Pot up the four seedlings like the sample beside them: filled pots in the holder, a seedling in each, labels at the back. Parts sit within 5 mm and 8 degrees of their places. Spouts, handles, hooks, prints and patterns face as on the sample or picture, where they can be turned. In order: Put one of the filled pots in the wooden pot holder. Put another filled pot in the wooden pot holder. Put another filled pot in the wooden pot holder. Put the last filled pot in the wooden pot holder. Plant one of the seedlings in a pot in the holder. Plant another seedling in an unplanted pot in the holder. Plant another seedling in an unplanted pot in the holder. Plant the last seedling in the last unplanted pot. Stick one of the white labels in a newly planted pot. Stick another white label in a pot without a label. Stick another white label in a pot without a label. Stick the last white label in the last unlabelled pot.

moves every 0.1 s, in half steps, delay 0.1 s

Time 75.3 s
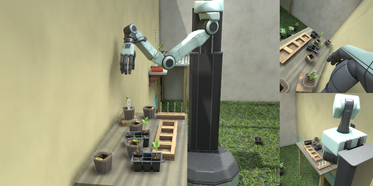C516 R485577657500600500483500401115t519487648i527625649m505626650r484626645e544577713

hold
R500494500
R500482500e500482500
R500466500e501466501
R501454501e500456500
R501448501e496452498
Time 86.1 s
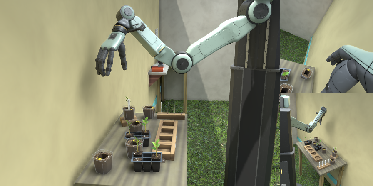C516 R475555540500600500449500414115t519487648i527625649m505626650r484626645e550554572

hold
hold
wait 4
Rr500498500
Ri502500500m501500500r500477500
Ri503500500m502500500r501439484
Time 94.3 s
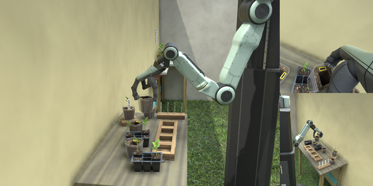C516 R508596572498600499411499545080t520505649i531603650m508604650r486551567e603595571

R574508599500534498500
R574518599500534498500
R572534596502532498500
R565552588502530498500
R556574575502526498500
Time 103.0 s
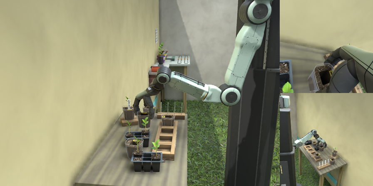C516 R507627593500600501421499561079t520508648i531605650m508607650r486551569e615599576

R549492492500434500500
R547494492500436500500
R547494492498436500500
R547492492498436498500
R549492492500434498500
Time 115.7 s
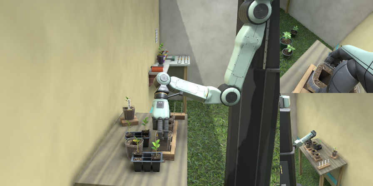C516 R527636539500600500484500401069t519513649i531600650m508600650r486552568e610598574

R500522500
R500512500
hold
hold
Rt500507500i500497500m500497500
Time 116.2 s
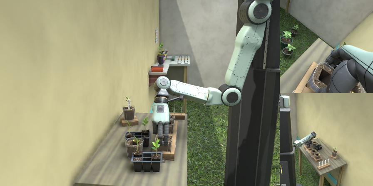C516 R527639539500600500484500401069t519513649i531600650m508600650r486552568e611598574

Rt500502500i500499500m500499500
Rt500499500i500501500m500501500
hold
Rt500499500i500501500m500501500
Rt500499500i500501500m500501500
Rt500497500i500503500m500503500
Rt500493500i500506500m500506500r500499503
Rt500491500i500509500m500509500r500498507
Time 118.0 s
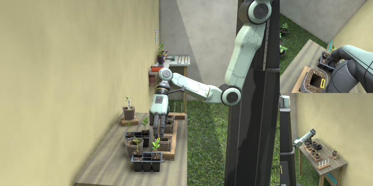C516 R524627539500600500465500406101t519496649i531616650m508616650r486548580e611598574

R464488495500574500500
R462496495500574502500
R464498495500572502500
R466496495500568502500
R468498495502568500500
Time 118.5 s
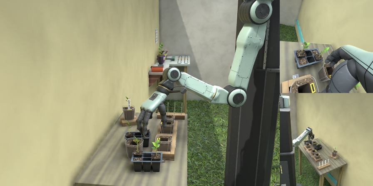C516 R514624538500600499413500450101t519496649i531616650m508616650r486548580e616599572

R466498497502568500500
R464498495502568502500
R464498495502570502500
R466496495502572500500
R464496495500574500500
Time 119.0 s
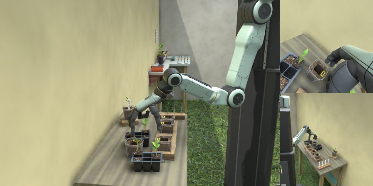C516 R504623537500600500402500521101t519496649i531616650m508616650r486548580e609597565

R462498495502574500500
R462500495502574500500
R464504495502574500500
R464510495502572500500
R472518498500558500500
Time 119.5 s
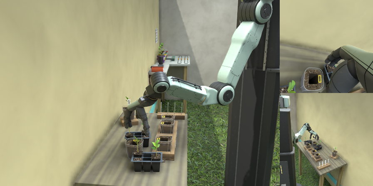C516 R495623536500600500434500575101t519496649i531616650m508616650r486548580e595590555

R484526499500534500500
R494522499500514500500
hold
R500500500500500500500
hold
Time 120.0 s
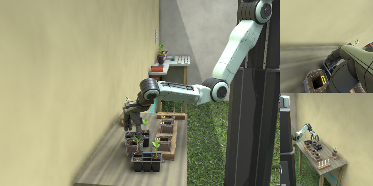C516 R492628536500600500453500588101t519496649i531616650m508616650r486548580e586584549

hold
R500512500t500502500i500498500m500498500
R500526500t500503500r500500499
R500544500t501500500i500499500m500499500r500501500
R500554500t500501500m500499500r500501500
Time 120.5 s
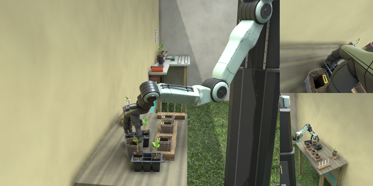C516 R492631536500600500453500588097t519498649i531614650m508614650r486548579e586584550

R502546500r500500501
R502532500t500501500
R500516500
hold
R500500500
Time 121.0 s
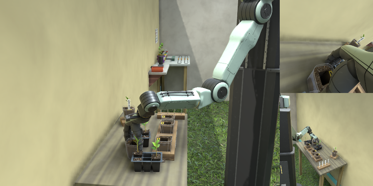C516 R492641536500600500453500588097t519498649i531614650m508614650r486548580e587585550

hold
Rt500501500i500499500m500498500
Rt500504500i500496500m500495500
Ri500496500m500495500
Rt500504500i500496500m500495500
Rt500504500i500496500m500495500
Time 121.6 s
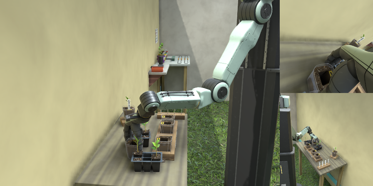C516 R492641536500600500453500588090t520502649i531611650m508610650r486548580e587585550

Ri500496500m500495500
Rt500503500i500496500m500495500
Rt500499500i500496500m500501500
Ri500496500m500501500
Ri500495500
Rt500503500i500499500m500498500r500500499
Rt500508500i500499500m500496500r500500497
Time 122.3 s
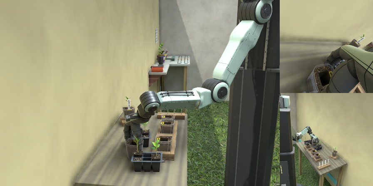C516 R492641536500600500453500588082t520504649i531604650m508605650r486548580e587585550

R500496498t500510500i499498500m500495499r500500496
R500482500t500508500r500500496
R500462502500498500500t500508500i499495500m500494499r500500497
R507434507500490500500r500500497
R517414511500480500500i500495500m500495500r500500497
R527422518500468500500r500501497
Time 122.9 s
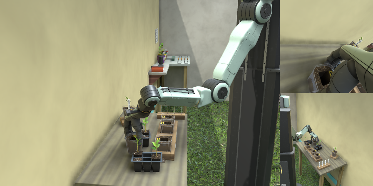C516 R492633536500600500450500587079t520505649i530603650m508604649r486549574e588586551

R534440525500458498500r500501497
R540452529500452498500
R545464534500442500500r500501497
R551474536500434500500
R555482541500430500500
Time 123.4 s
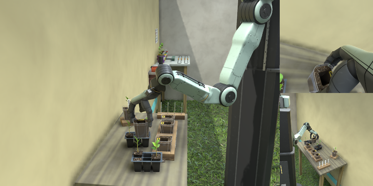C516 R502616543500600500419500559079t520505649i531603650m508604650r486550570e601594560

R555486541500432500500r500502498
R555492539500434500500
R553498537500434500500
R551504536500434498500
R549512536500434498500
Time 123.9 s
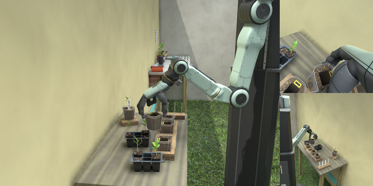C516 R517613554500600500400500497079t520505649i531603650m508604650r486552567e620600572

R549522536500436500500
R545546534500444500500
R538566527500454498500
R521562516500472498500
R506546504
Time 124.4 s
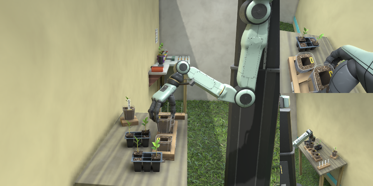C516 R530625563500600500418500443079t520505649i531603650m508604650r486552567e631601576

R500524500
hold
hold
hold
R504512500504498502500
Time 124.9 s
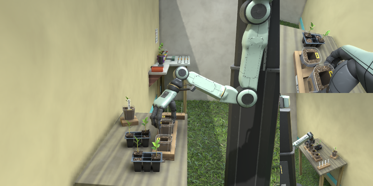C516 R530629563500600500419500441079t520505649i531603650m508604650r486552567e632601575

R506526499506498502500
R504532498
R500532500
R500530502500500502500
R500522500
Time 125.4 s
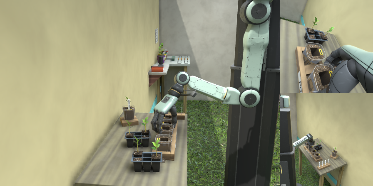C516 R531636563499600502420501441079t520505649i531603650m508604650r486552567e635601575

R502512500
hold
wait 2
Rt500504500i500498500m500498500
Rt501500500i500499500m500499500
Rt500499500i500501500m500501500
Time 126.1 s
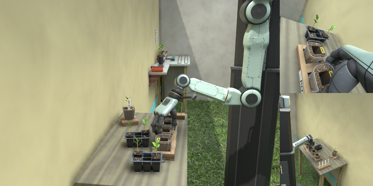C516 R531639564498600502420500441080t520505649i531603650m508604650r486552567e636601575

hold
Rt499500500i500502500m500502500
Rt500499500
Rt500495500i500505500m500505500r500500501
Rt500494500i500509500m500508500r500498505
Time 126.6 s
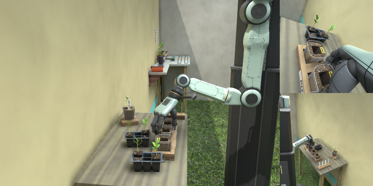C516 R531639564498600502420500441084t520503648i531605650m508606650r486552567e636601575

Ri500507500r500496508
Rt500499500m500503500r500497508
Rt500501500r500499506
Rr500500505
R500494500
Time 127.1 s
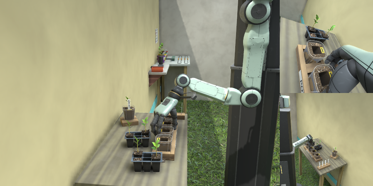C516 R531639564498600502420500441096t520498648i531613650m508614650r486549577e636601575

R500482500
R500464500
R500444500
R500440500
R500454500
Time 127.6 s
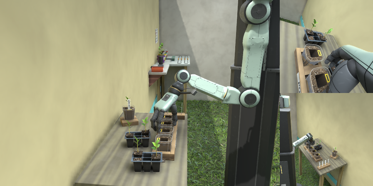C516 R531631564498600502420500441096t520498648i531613650m508614650r486549579e634601575

R500474500
hold
hold
R500500500
hold
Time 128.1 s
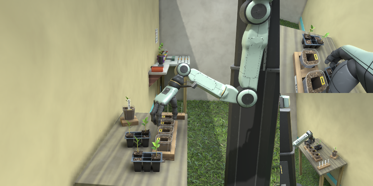C516 R531624564498600502420500441096t520498648i531613650m508614650r486549579e632601575

Ri499501500m500499500
Rt500497500i497504500m499484497
Rt500493500i493508500m498454478
Rt500491500i492509499m499446456
Rt500492499i492507498m501463450
Rm502485468
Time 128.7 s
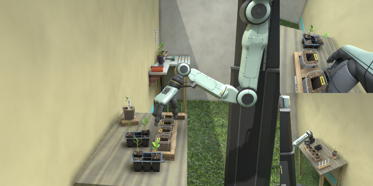C516 R531624564498600502420500441083t519490648i523623649m506560616r486549579e632601575

Rm501496488
Rm500498493
hold
R500496500
R500486500e498486500
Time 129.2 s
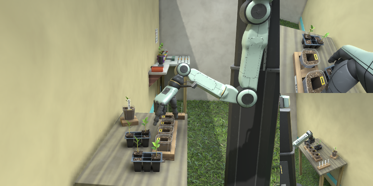C516 R531624564498600502420500441083t519487647i520625648m507553591r486549579e632601575

R500472500e500470500
R500460500e500460500
R500452500e496458500
R500448500e494458501
R500456500e498460500
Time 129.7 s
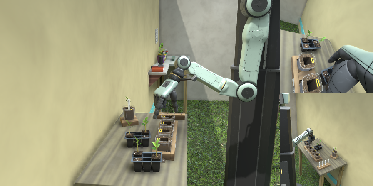C516 R531614564498600502420500441083t519487647i520625648m507552590r486549579e631593576

R500460500e500460500
R500462500e500460500
R500462500e500460500
R500460500e500460500
R500460500e500460500
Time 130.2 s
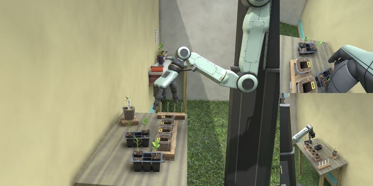C516 R531602564498600502420500441083t519487647i520625648m507552590r486549579e631580576

R500460500e500460500
R500462500e500460500
R500466500e502460500
R500478500e506464499
hold
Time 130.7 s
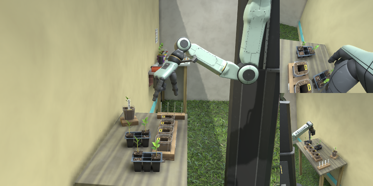C516 R531592564498600502420500441083t519487647i520625648m507552590r486549579e631571576

hold
hold
hold
hold
R492502497502492502500t500502501i500493502
R480506496504484504500t500505502i500489502
